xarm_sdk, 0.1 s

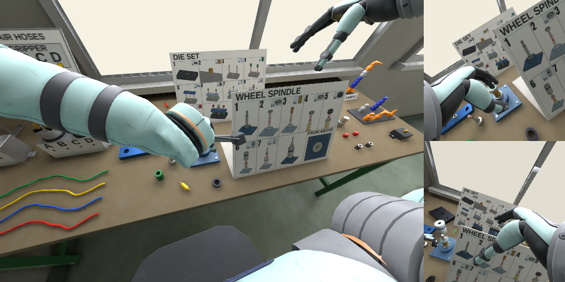R 378 -313 386, 12 46 -88, 97 -26 0, 81, tips 13 -10 103, 18 89 104, 3 90 105. L 373 -121 179, 0 -34 -94, -99 14 -5, 44, tips 13 -12 105, 20 -68 105, 5 -67 105. Base. Head -19 44. Camera 146 -28 491, 57 -23 -79, -32 -95 5
right.set_servo_cartesian([377.9, -312.8, 385.6, -179.9, -28.1, 75.1])
right.set_gripper_position(850)
right.move_thumb(12.7, -10.4, 103.3)
right.move_index(17.8, 89.0, 104.3)
right.move_middle(3.4, 89.6, 105.3)
left.set_servo_cartesian([373.3, -121.4, 179.3, -176.9, -19.4, -99.1])
left.set_gripper_position(461)
left.move_thumb(12.8, -11.5, 104.6)
left.move_index(19.7, -68.1, 105.4)
left.move_middle(5.5, -67.5, 105.2)
base.move(0.0, 0.0, 0.0)
head.move(-18.9, 43.7)

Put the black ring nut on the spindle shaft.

right.set_servo_cartesian([378.2, -313.0, 385.5, -179.9, -28.1, 75.1])
right.move_thumb(12.6, -10.3, 103.3)
left.set_servo_cartesian([339.5, -123.3, 150.5, -177.4, -13.8, -105.5])
left.set_gripper_position(449)
left.move_thumb(12.8, -13.5, 104.6)
left.move_index(19.7, -65.1, 105.4)
left.move_middle(5.5, -65.5, 105.2)
